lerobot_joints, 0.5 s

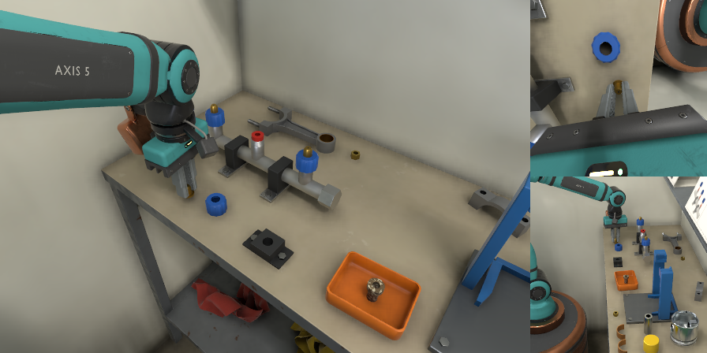R joints -9 -13 129 0 64 -79, 484 70 26, 0 0 -100, -100 2 0, 13. Camera 135 -295 478, 65 37 -66, 49 -87 -1
{"j1.pos": -9.3, "j2.pos": -12.5, "j3.pos": 128.5, "j4.pos": 0.1, "j5.pos": 64.1, "j6.pos": -79.5, "grip.pos": 12}

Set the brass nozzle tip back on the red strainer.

{"j1.pos": -4.4, "j2.pos": -10.6, "j3.pos": 117.8, "j4.pos": 0.1, "j5.pos": 72.9, "j6.pos": -84.4, "grip.pos": 0}
